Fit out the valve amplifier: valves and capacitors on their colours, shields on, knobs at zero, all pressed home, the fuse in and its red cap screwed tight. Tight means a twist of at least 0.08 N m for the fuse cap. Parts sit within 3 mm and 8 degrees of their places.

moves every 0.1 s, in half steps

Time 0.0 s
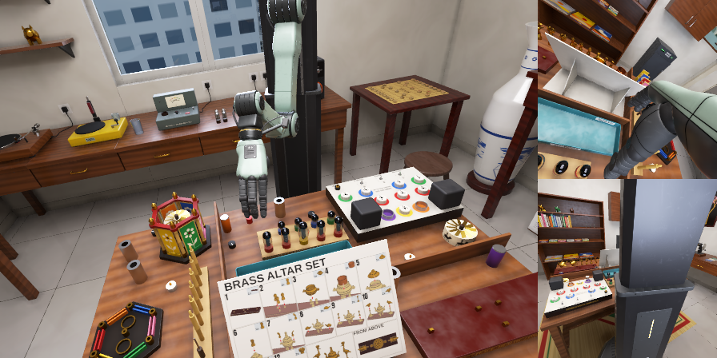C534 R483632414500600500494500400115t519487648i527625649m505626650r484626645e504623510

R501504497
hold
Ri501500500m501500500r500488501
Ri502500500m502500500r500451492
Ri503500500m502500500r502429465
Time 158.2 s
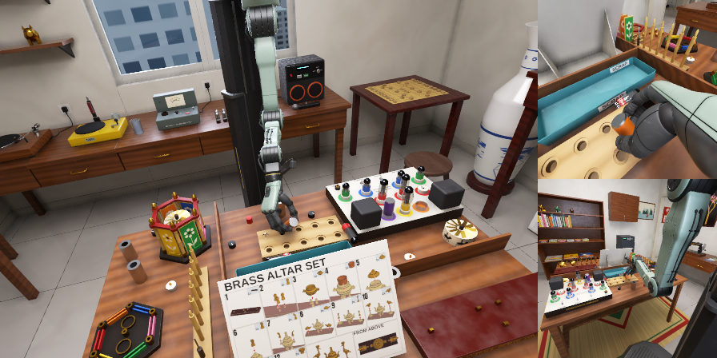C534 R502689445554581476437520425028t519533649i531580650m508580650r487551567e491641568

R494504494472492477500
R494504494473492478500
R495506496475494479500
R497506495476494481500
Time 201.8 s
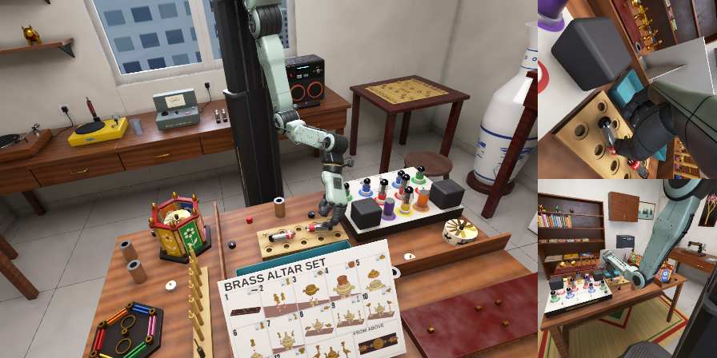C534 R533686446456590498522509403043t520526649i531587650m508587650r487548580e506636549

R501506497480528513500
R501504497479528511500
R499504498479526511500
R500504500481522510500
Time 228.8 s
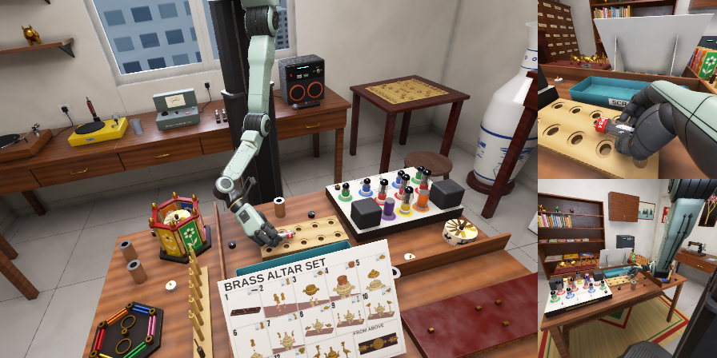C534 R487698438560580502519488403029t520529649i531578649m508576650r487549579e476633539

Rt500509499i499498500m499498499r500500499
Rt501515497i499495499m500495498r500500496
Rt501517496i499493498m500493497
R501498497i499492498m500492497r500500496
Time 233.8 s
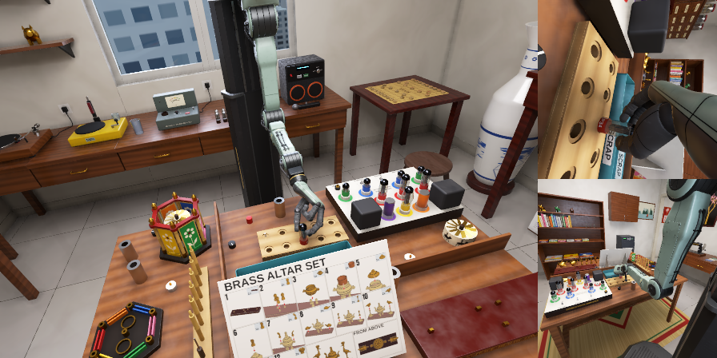C534 R513689436460563433585498448026t519531649i531577650m508575650r487551567e493641569

Rt500499500i500501500m500501500
R499504498
R499502498t501500500i500501500m500501500
R501498497t500499500i500502500m500501500
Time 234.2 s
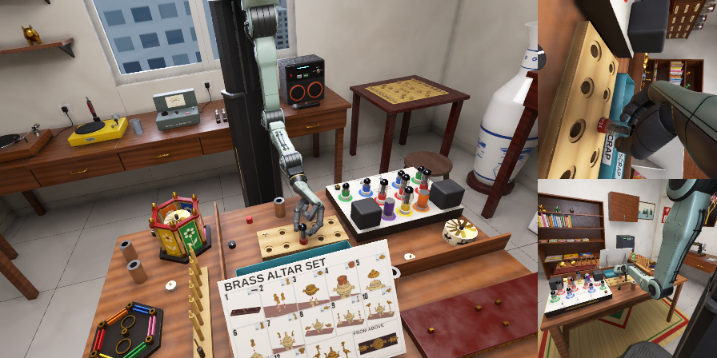C534 R513689436460563433585498448030t520529649i531578650m508577650r487551567e493641569

R501486497t500496500i500506500m500506500r500500501
R501470497499500498500t500492500i500509500m500511500r500498506
R501456497502504495500i500509500m500511500
R499452498505508488500t500496500i500506500r500499506
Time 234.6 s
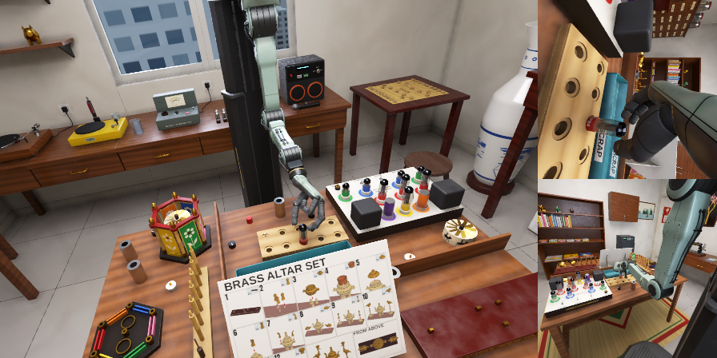C534 R513681436461565434584496446047t520522649i531588650m508588650r487549572e493641570

R499466494509512479500r500499507
R498486492511516474500r500499506
R498494492513520473500
R499496494515520472500r500500502
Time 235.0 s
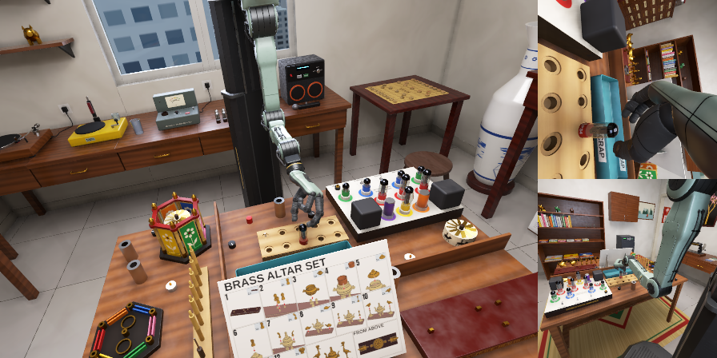C534 R513677435468577446575486435049t519522649i531589650m508589650r487548579e493641567

R499498494515520472500
R496498493515522474500
R498498492515524476500
R498498492515524476500
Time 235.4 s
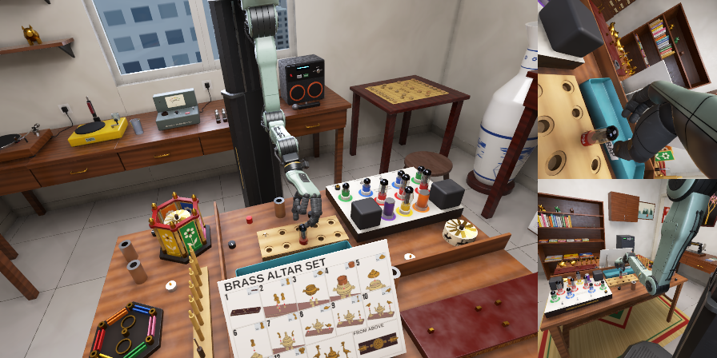C534 R513676435476589460558480421049t519522649i531589650m508589650r487549580e494640563

R497500495517524477500
R498498492517524477500
R498498492518526479500
R498500492519526481500
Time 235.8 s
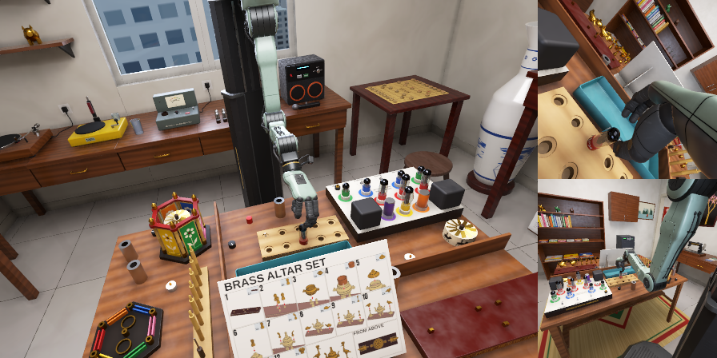C534 R512676435486596476538483409049t519522649i531589650m508589650r487549580e494639557

R498500492519526481500
R496500493520526483500
R496498493521526484500
R498500492520524487500
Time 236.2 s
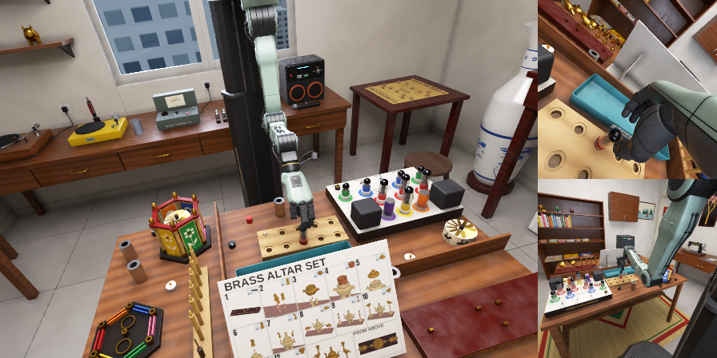C534 R512675434496600494518494402049t519522649i531589650m508589650r487549580e495637550

R499502494515518490500
R500502496509510495500
R501502497504504498500
R501502497502502499500
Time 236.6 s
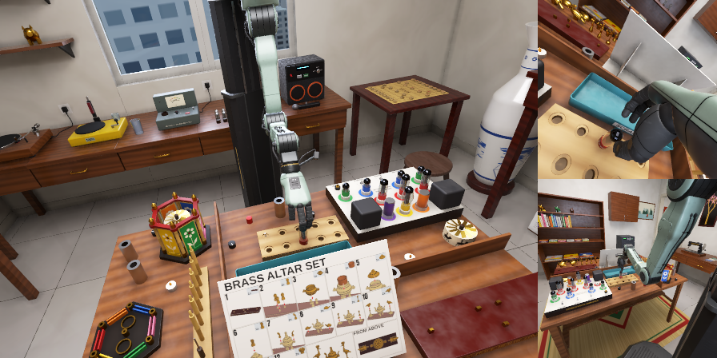C534 R512675434500600500510500401049t519522649i531589650m508589650r487549580e495636546

hold
hold
R501514497500492500500t500502500i500499500m500498500
R499524498500484500500t500505500i500495500m500495500
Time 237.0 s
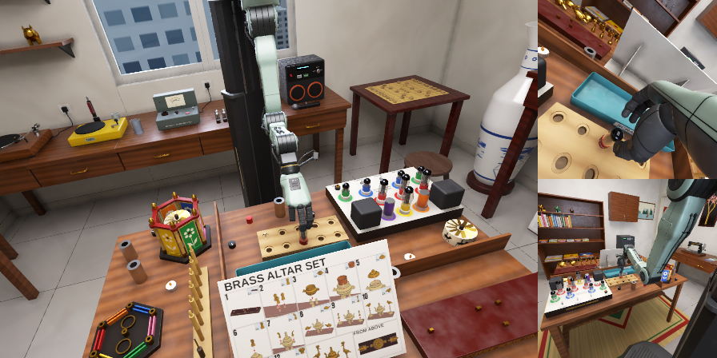C534 R512676434500600500514500401047t520523649i531589650m508589650r487549580e495636546

R499540498t500505500m500495500
R501552497t500505500i500495500m500496500
R501548497i500499500
R501534497t500508498i499497499m500495498r500500498
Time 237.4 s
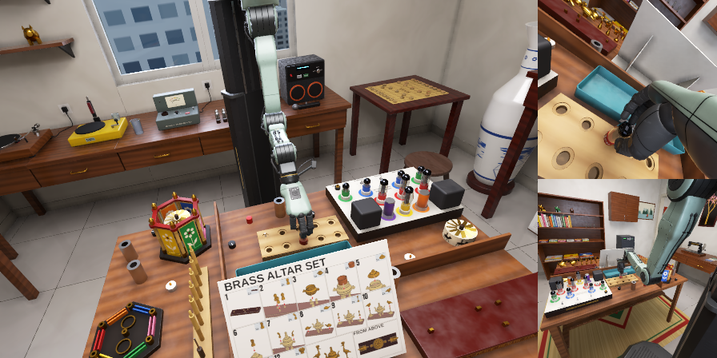C534 R512685434500600500517500401037t520528649i531584650m508584650r487549580e495637546

Rt500501500i500499500m500499500r500500501
Rt500505499i500497500m500497499r500500499
R501504497t500497501i500501501m500502501r500500501
hold
